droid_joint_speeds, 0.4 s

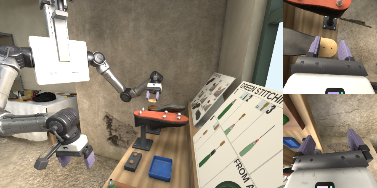R joints 47 18 -53 77 51 -90 95, 576 -95 102, 2 14 -99, -79 -61 -10, 94. L joints 14 31 20 104 72 -104 127, 474 406 238, 35 -60 -72, -87 -50 0, 52. Torso joints 394. Base. Camera 1036 -186 456, -73 64 -23, 66 75 0

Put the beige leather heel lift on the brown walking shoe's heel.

[0.00, 0.00, 0.00, 0.00, 0.00, 0.00, 0.00, 0.00, -0.05, 0.06, -0.06, -0.01, 0.04, 0.10, 0.00, 0.55, 0.001, 0.000, 0.000, 0.000]
